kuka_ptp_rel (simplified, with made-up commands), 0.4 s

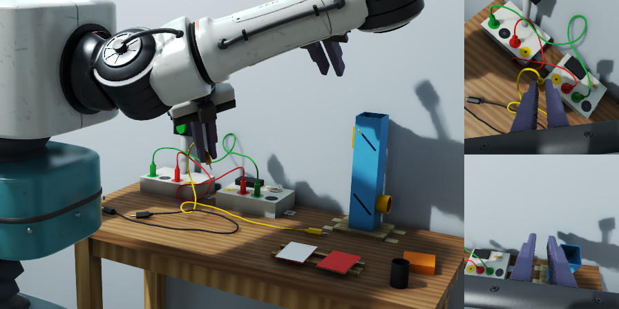R joints 136 62 -122 114 -109 60 59, 588 -310 325, 77 -2 -64, -3 -100 0, 20. L joints 80 -6 -81 75 -132 100 -55, 547 -63 130, 47 15 -87, 70 -67 26, 13. Torso joints 307. Base. Camera -644 -724 493, 86 44 -26, 46 -89 2

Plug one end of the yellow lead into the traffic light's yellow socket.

R: PTP_REL {A1 -0.07, A2 0.06, A3 -0.06, A4 0.09, A5 -0.16, A6 -0.06, A7 0.11}
L: PTP_REL {A1 2.73, A2 3.82, A3 -9.81, A4 4.64, A5 -2.46, A6 -2.12, A7 -7.38}
L: GRIP(0.0)
SET_torso({t1 0.9})
